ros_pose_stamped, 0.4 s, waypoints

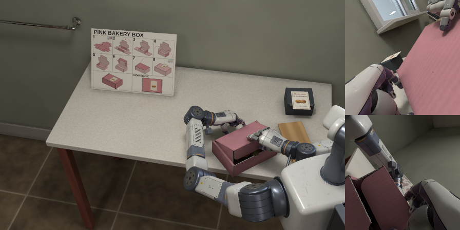R 474 62 122, 68 27 -68, 39 65 65, 34, tips 16 12 124, 15 80 125, 6 43 74, -10 40 66, -21 39 60. L 611 86 47, -14 -49 -86, -13 87 -47, 33, tips 15 -13 124, 15 -80 125, 6 -43 74, -10 -41 66, -21 -39 60. Camera -640 586 1540, 69 -12 -72, -22 -97 -5
right_pose: {position: {x: 0.4741, y: 0.0624, z: 0.1217}, orientation: {x: 0.321, y: 0.859, z: 0.269, w: 0.295}}
right_gripper: {position: 0.0342}
right_thumb: {thumb_x: 0.0157, thumb_y: 0.0125, thumb_z: 0.1243}
right_index: {index_x: 0.0154, index_y: 0.0800, index_z: 0.1255}
right_middle: {middle_x: 0.0062, middle_y: 0.0435, middle_z: 0.0740}
right_ring: {ring_x: -0.0097, ring_y: 0.0403, ring_z: 0.0660}
right_little: {little_x: -0.0212, little_y: 0.0391, little_z: 0.0595}
left_pose: {position: {x: 0.6114, y: 0.0864, z: 0.0472}, orientation: {x: 0.044, y: -0.964, z: 0.248, w: 0.082}}
left_gripper: {position: 0.0335}
left_thumb: {thumb_x: 0.0152, thumb_y: -0.0133, thumb_z: 0.1245}
left_index: {index_x: 0.0149, index_y: -0.0801, index_z: 0.1253}
left_middle: {middle_x: 0.0064, middle_y: -0.0435, middle_z: 0.0742}
left_ring: {ring_x: -0.0100, ring_y: -0.0405, ring_z: 0.0662}
left_little: {little_x: -0.0213, little_y: -0.0392, little_z: 0.0598}

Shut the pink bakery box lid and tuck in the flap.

right_pose: {position: {x: 0.4716, y: 0.0581, z: 0.1114}, orientation: {x: 0.289, y: 0.900, z: 0.212, w: 0.249}}
right_gripper: {position: 0.0327}
right_thumb: {thumb_x: 0.0124, thumb_y: 0.0141, thumb_z: 0.1242}
right_index: {index_x: 0.0158, index_y: 0.0806, index_z: 0.1256}
right_middle: {middle_x: 0.0062, middle_y: 0.0435, middle_z: 0.0757}
right_ring: {ring_x: -0.0097, ring_y: 0.0404, ring_z: 0.0661}
right_little: {little_x: -0.0214, little_y: 0.0391, little_z: 0.0598}
left_pose: {position: {x: 0.6108, y: 0.0861, z: 0.0467}, orientation: {x: 0.042, y: -0.964, z: 0.248, w: 0.083}}
left_gripper: {position: 0.0336}
left_thumb: {thumb_x: 0.0153, thumb_y: -0.0133, thumb_z: 0.1245}
left_index: {index_x: 0.0160, index_y: -0.0795, index_z: 0.1256}
left_middle: {middle_x: 0.0064, middle_y: -0.0435, middle_z: 0.0743}
left_little: {little_x: -0.0211, little_y: -0.0393, little_z: 0.0599}
